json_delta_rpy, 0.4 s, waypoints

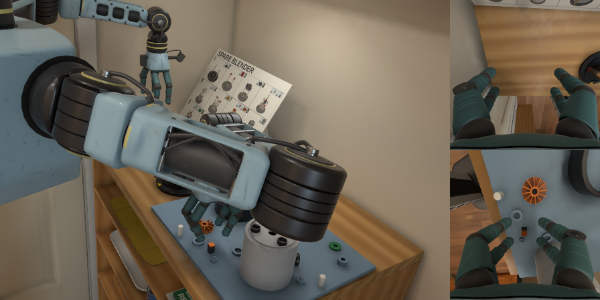R 329 -241 58, -1 0 -100, 92 -40 0, 40, tips 19 -28 131, 19 28 131, -19 28 131, -19 -28 131. L 584 233 160, 0 0 -100, -31 -95 0, 91, tips 18 53 131, 19 -54 131, -19 -53 131, -19 53 131. Base. Camera -208 -672 577, 71 55 -44, 65 -75 10

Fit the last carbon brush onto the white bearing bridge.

{"right": {"position": {"x": -1.6, "y": 1.6, "z": -20.0}, "rotation": {"roll": 0.0, "pitch": 0.1, "yaw": 1.0}, "grip": 0.25, "thumb": {"thumb_x": 0.0, "thumb_y": 7.0, "thumb_z": 0.0}, "index": {"index_x": 0.0, "index_y": -5.0, "index_z": 0.0}, "middle": {"middle_x": 0.0, "middle_y": -5.0, "middle_z": 0.0}, "ring": {"ring_x": 0.0, "ring_y": 5.0, "ring_z": 0.0}}, "left": {"position": {"x": -0.2, "y": -0.1, "z": 0.1}, "index": {"index_x": 0.0, "index_y": 0.0, "index_z": -0.1}, "middle": {"middle_x": 0.0, "middle_y": 0.3, "middle_z": 0.3}, "ring": {"ring_x": 0.0, "ring_y": -0.3, "ring_z": 0.3}}, "base": {"forward": 0.1, "left": 0.0, "turn_left": 0.0}}
